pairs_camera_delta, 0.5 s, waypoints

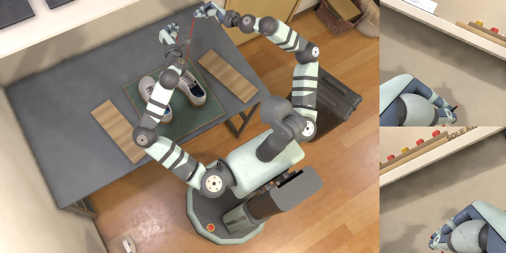R 25 -428 1242, -96 24 13, -19 -93 33, 0, tips 11 36 106, 14 43 105, 5 37 57, -9 35 50. L -52 -377 1220, 43 -69 58, 88 46 -10, 0, tips 11 -35 106, 14 -45 106, 5 -38 54, -8 -36 48. Base. Camera 2260, 6 -35 -94

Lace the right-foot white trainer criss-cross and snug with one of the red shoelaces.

R: position x=+0 y=-1 z=-3 rotation rx=+0.1 ry=+0.1 rz=-0.1 thumb thumb_x=+1 thumb_y=+8 thumb_z=-2 index index_x=+1 index_y=-7 index_z=-2 middle middle_x=+0 middle_y=+0 middle_z=+0 ring ring_x=+0 ring_y=+0 ring_z=-1 | L: position x=-1 y=-1 z=-3 grip=+1 thumb thumb_x=+2 thumb_y=-12 thumb_z=-4 index index_x=+2 index_y=+10 index_z=-3 middle middle_x=+0 middle_y=+0 middle_z=+0 ring ring_x=+0 ring_y=+0 ring_z=+1 | base forward=+0 left=+0 turn_left=+0.0
